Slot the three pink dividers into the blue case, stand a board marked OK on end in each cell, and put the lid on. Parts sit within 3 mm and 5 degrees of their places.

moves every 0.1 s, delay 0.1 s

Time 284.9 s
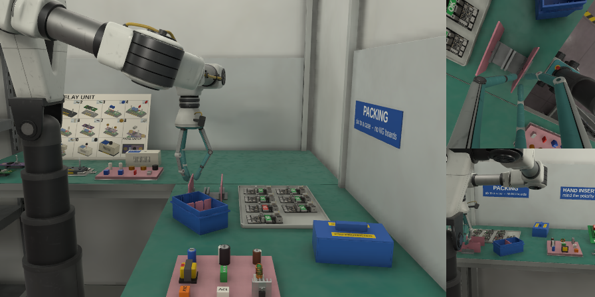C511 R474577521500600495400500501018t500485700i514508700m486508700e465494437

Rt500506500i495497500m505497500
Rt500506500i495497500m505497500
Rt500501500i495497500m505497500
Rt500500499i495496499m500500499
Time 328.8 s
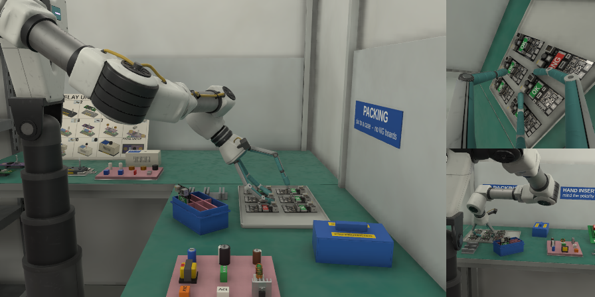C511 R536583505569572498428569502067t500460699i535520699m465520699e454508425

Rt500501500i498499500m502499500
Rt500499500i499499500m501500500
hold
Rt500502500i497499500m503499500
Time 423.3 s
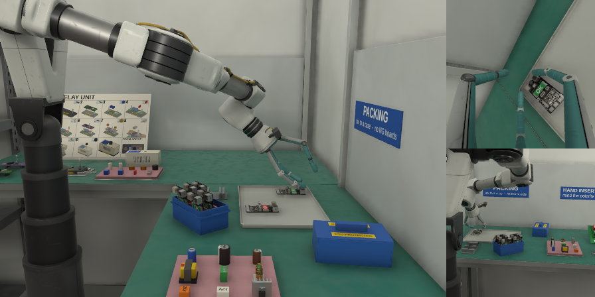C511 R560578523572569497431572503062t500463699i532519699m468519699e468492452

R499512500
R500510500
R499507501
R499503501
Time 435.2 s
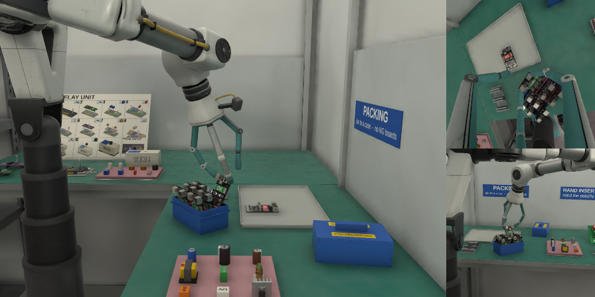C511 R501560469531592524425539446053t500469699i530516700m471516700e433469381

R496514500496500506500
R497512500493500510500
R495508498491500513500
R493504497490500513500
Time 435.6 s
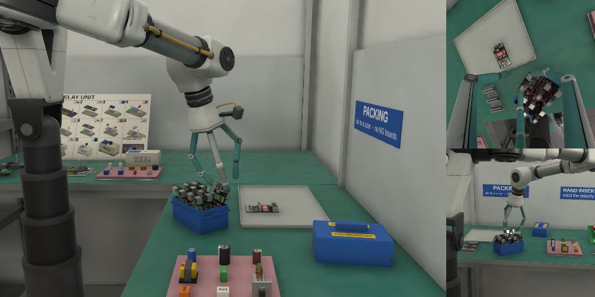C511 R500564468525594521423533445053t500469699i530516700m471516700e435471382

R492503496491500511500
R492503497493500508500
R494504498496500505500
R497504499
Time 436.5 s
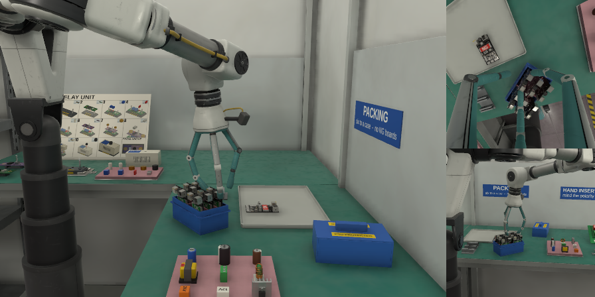C511 R496568466510599509420514442053t500469699i530516700m472516700e442471388

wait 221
R499498501
R499497501t500499500i499500500m500500499
R499492501t500497500i500501500m499501500
R499486501t500496500i501502500m498502500
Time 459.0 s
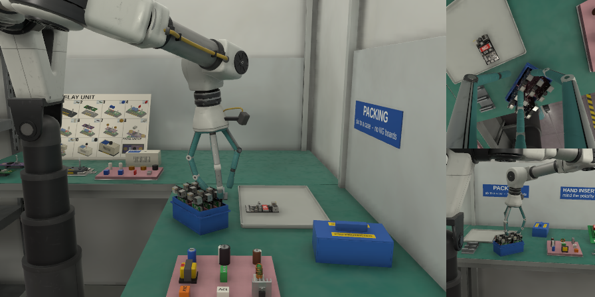C511 R496568466510599509420514442054t500468699i530516700m471516699e442471388

R499483501i502502500m498502500e498490497
R497482501t500498500
R492482502502500497500i501500500m499500500
R484481503504500493500
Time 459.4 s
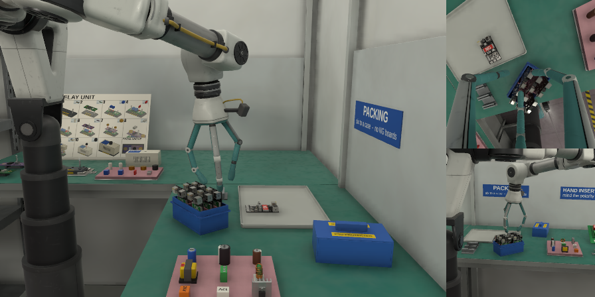C511 R496563466511599509420514442059t500464699i531518700m469518699e441468388

R474486503508501488500
R465493504511501484500
R459500504513501481500
R457503505513500480500
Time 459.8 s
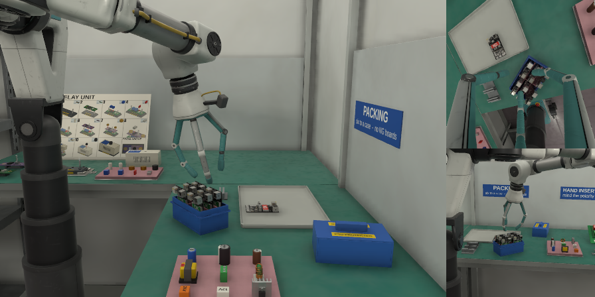C511 R489559467525595518422531445060t500464699i532518700m469518700e432467380

R459504505513500481500
R463505506511500484500
R473505505508500488500
R483504504505500493500
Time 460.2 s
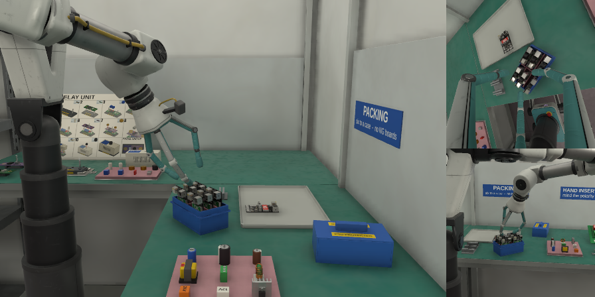C511 R477560469544584531432554451060t500464699i532518700m469518700e413470370

R492502503
hold
hold
hold
hold
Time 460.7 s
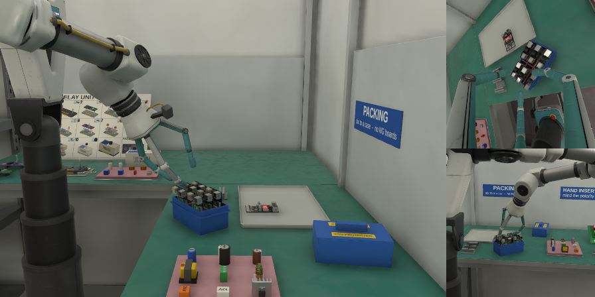C511 R474560470548581534434559453060t500464699i532518700m469518700e408471368

hold
R500500501
hold
hold
R499500502
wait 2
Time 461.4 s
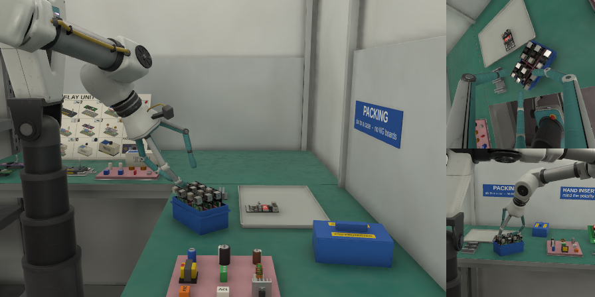C511 R474561470548581534434559453060t500464699i532518700m469518700e408471368

hold
R498504502500499499500
R498509502
R498513502
R499514501
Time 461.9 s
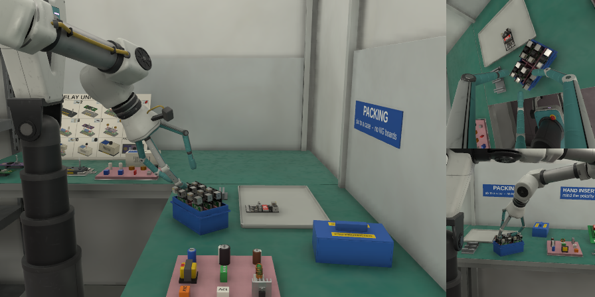C511 R474562470548581534435559453060t500464699i532518700m469518700e408472368

R499512501
R500509501
hold
hold
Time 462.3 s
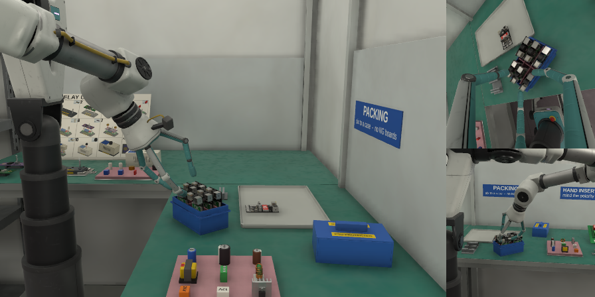C511 R474567470548581534435559453060t500464699i532518700m469518700e409473369

hold
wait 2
R498499502501500500500t500503500i497499500m503499500
R498500502t500505500i495497500m504498500
Rt500505500m504497500
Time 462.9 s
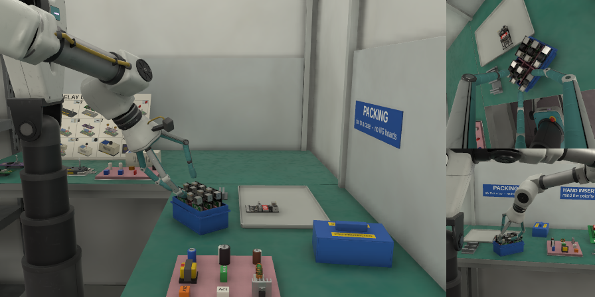C511 R474567470548580535435559453056t500466699i530517700m470517700e409474369

R499500501500501500500t500505500i499500500m500499500
Rt500500499i497500500m502500500
R500499502t500499500i497500499
R501498503499500501500t500498500e503497501
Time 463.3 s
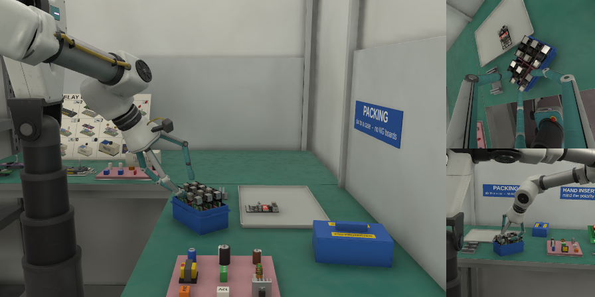C511 R474567470548580535434560454051t500471699i529516700m471516700e409474369

R504497505498500503500e509496502
R507495506497500505500e514495504
R508495507497500505500e516496506
R508494507497500505500e516496507
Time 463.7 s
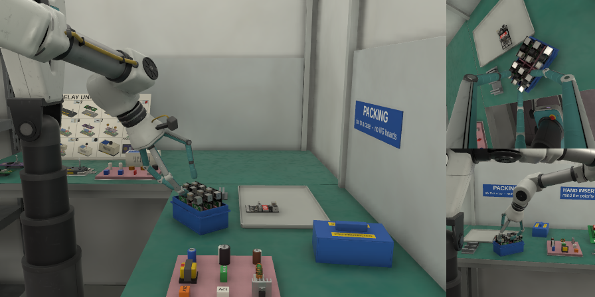C511 R475567471546582533433557453052t500469699i529516699m471516700e412473370

R507495507497500505500m502499499e514497505
R504496505
R500498502
R495499499
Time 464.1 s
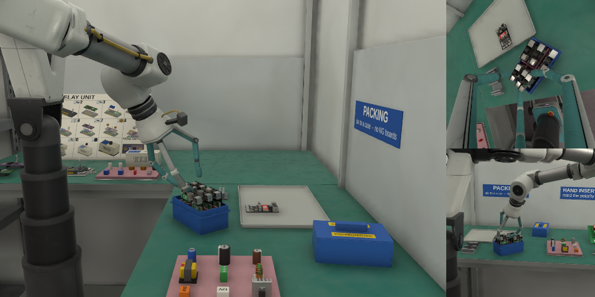C511 R478566473541586530429551451052t500469699i529516699m471516699e419472373

R493500497
R493502498
R496503499
hold
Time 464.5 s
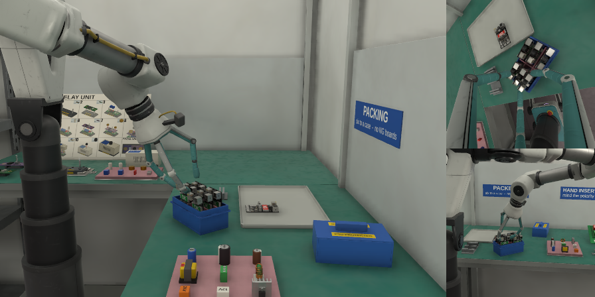C511 R476566471541586530429551451052t500469699i529516699m471516699e417472372

hold
hold
hold
hold
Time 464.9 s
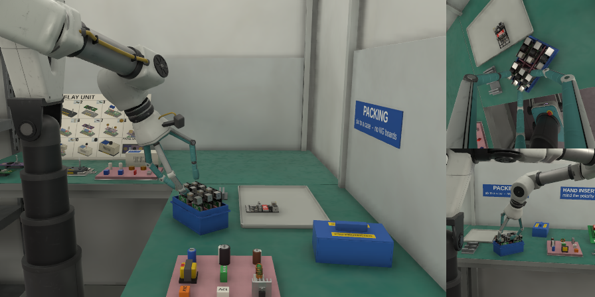C511 R476567471541586531429551451052t500469699i529516699m471516699e417473372

hold
hold
hold
hold
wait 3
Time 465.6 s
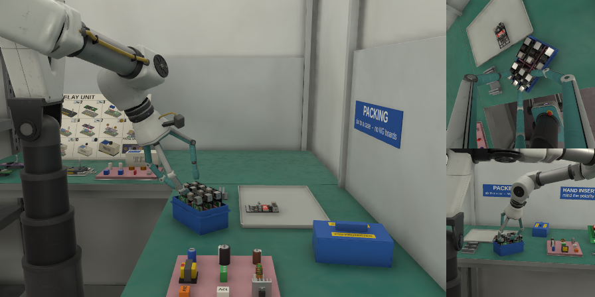C511 R476567471541586530429551451052t500469699i529516699m471516699e417472372

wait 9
Ri498499500m502500500
R498497501t500499500i499500500m501500500
R498492501t500497500i501501500m500501500
R499486501t500497500i502502500m499502500
R499483501
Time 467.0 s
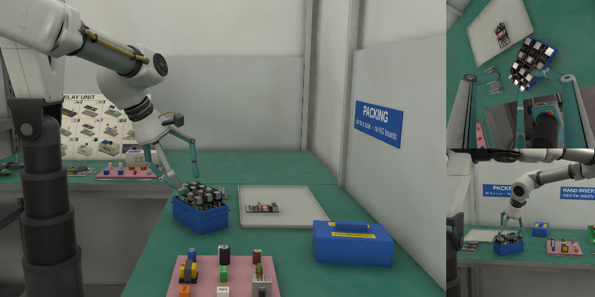C511 R476566471541586530429551451055t500467699i530517700m470517700e417472372

R500483500t500499500
R505483492
R511484482499499500500
R518491470
